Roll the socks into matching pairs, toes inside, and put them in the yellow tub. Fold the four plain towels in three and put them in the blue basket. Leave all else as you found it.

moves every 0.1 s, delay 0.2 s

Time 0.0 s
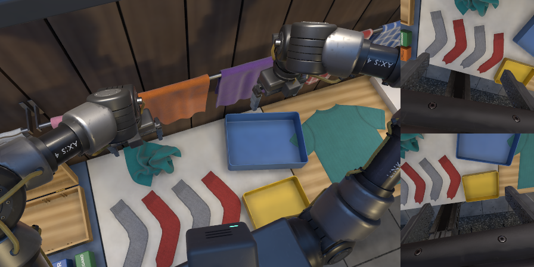C565 R549675355500600500592500539110e603602321 L459688328500600500592500539110e427597272

hold
L500504499500499500500
L501511497500497500494
L502520496500494500500
L503527495500493500495
L504533494500491500500
L504538493500490500495
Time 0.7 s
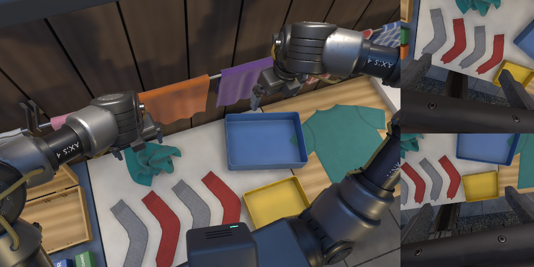C565 R549675355500600500592500539110e603602321 L460695327500600500589500545099e425600276

L505542492500488500500
L506546491500487500493
L506549490500486500500
L506551489500486500494e501528525
L507552488501486500500e503530525
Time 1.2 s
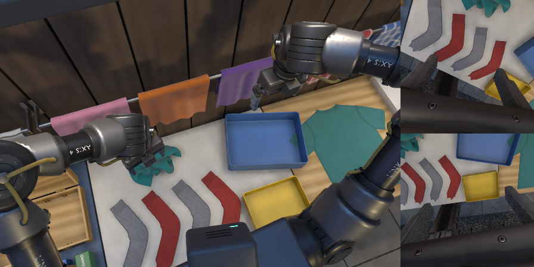C565 R549675355500600500592500539110e603602321 L462715323500600500579501561087e423608284

L507551488501486500494e505533526
L508550488500486500500e505535525
L508550487500486500495e506537524
L508547488500486500500
L508544488500487500495e500544521
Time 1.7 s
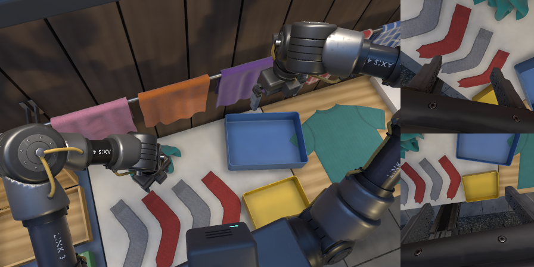C565 R549675355500600500592500539110e603602321 L466743317500600500560501580070e426628300

L508542487500487500500e497548519
L508540485501487499494e495549515
L510539484501487500500e500549513
L511538483501487500495e504548511
L513539482500487500500e502554509
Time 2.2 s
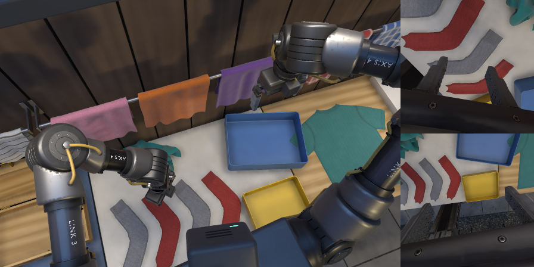C565 R549675355500600500592500539110e603602321 L470763310500600500542500591059e426647307

Re500499500 L513539480500487500495e502556506
L514538479500487500500e507552504
L514537479500487500496e508550501
L514535479500488500500e507550498
L514532479501489500497e506552494
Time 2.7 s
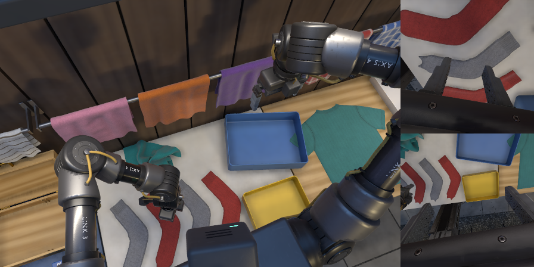C565 R549675355500600500592500539110e603602321 L476782301500600500520500598045e428673311

L514530479501490500500e508549492
L514527479500492500500e511543491
L513524479500494500500e511535492
L514522478500495500497e515531492
L514521477500496500500e517528492
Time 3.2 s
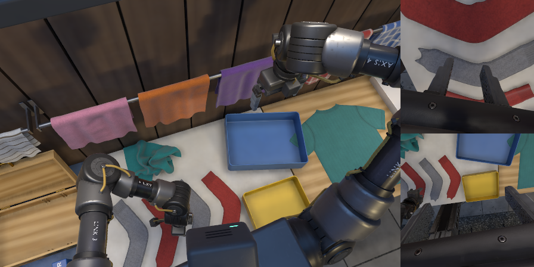C565 R549675355500600500592500539110e603602321 L484799290500600500502500600042e433701308

L515520476500496500500e514534488
L515518476500496500500e512535486
L514518476500496500500
L513516478501497500500
L512514479501498500497
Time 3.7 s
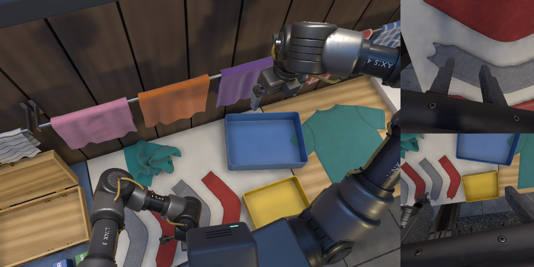C565 R549675355500600500592500539110e603602321 L490808279500600500495500600039e438714303

L511511482500498500500
L508509487
L505506492500499500500
L502502496
hold
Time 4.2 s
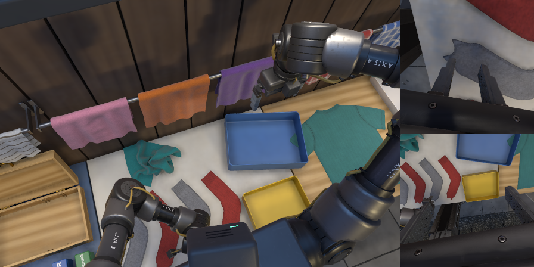C565 R549675355500600500592500539110e603602321 L496814270500600500492500600036e445723299

hold
L500501500
L500504501
L500508502
L500511503e494511492
L501513503e491516488
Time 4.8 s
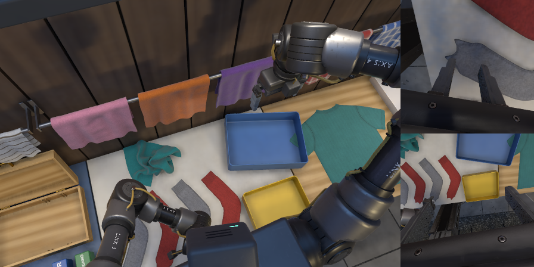C565 R549675355500600500592500539110e603602321 L496815270500600500491500600036e446724298

L500513502e493515489
L500512502e496509493
L501509501
L501506500
L500504500e497505496
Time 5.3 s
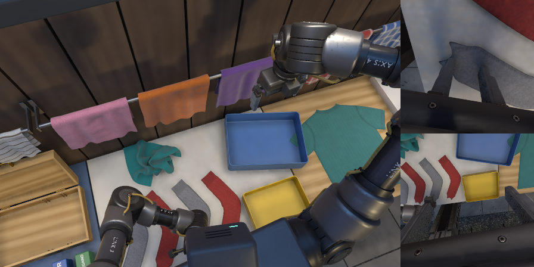C565 R549675355500600500592500539110e603602321 L496821271500600500491500600036e444730294

L500503500e495507494
L500503500e495508493
Le496507494
L499501500
hold
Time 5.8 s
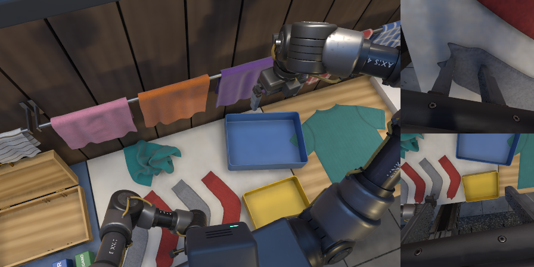C565 R549675355500600500592500539110e603602321 L497823271500600500491500600036e442733291

hold
L500501500500500500496
hold
hold
hold
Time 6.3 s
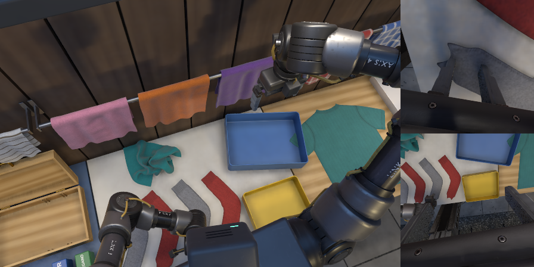C565 R549675355500600500592500539110e603602321 L496823271500600500491500600036e442733291

L499501499500500500494
hold
hold
L500501499499500500492
hold
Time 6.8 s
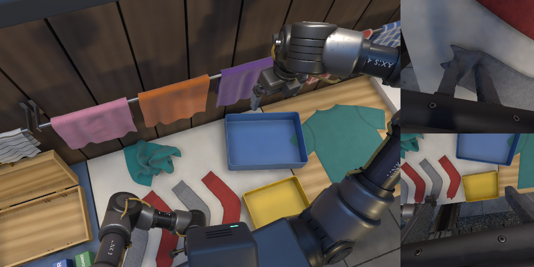C565 R549675355500600500592500539110e603602321 L496823271500600501491499600026e441734291

hold
hold
L500501500500500500493
hold
L500501500500500500496
hold
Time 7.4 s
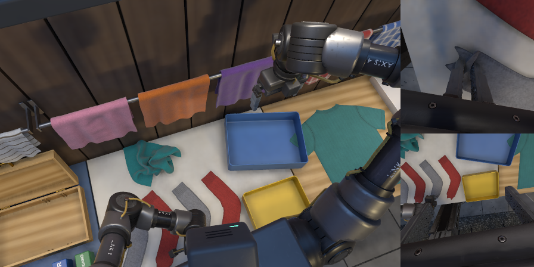C565 R549675355500600500592500539110e603602321 L496823271500600500491500600012e441733291

L500502499500500500495
hold
hold
hold
hold
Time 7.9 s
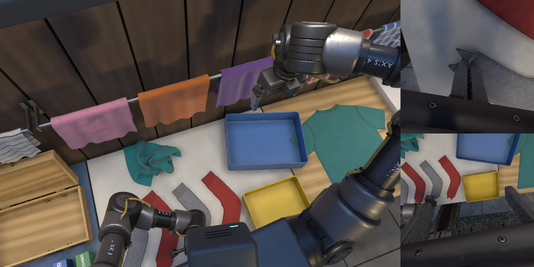C565 R549675355500600500592500539110e603602321 L496823271500600500491500600003e442733291

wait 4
L499497504
L498492509
L497486515
L496481519
L495477522
L494475524e496473518
L493473525e497466521
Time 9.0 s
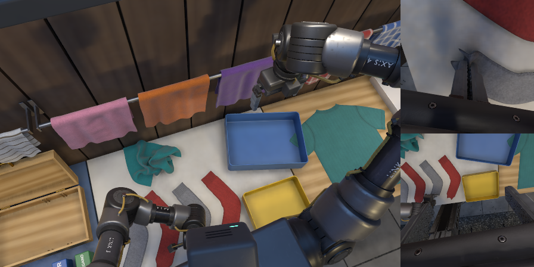C565 R549675355500600500592500539110e603602321 L495817278500600500491500600003e439727296

L492472525e495466519
L491470524e493466517
L490467524e493458519
L489462525e491455517
L488457527e491449516
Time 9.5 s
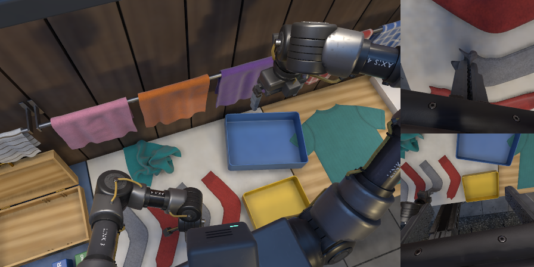C565 R549675355500600500592500539110e603602321 L492804289500600500491500600003e437714303

L487453528e489444514
L487452528e487446510
L487451529
L487451529e487448503
L486453528e489444500
